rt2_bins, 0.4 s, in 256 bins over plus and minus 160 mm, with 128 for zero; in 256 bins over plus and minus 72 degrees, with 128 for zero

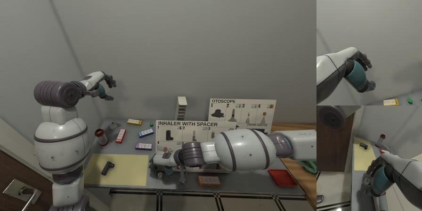R 392 -27 68, -10 7 -99, 54 84 1, 42, tips 22 27 153, 33 89 154, 9 89 154. L 659 210 399, 47 -27 -84, -88 -3 -48, 50, tips 21 -22 153, 34 -93 154, 9 -93 154. Base. Camera 137 -4 737, 76 -3 -65, -5 -100 0

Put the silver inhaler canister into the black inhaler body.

0 127 129 115 128 128 128 194 128 132 128 128 123 128 128 123 128 128 128 128 128 128 128 147 128 128 128 128 128 128 128 128 128 128 128 128
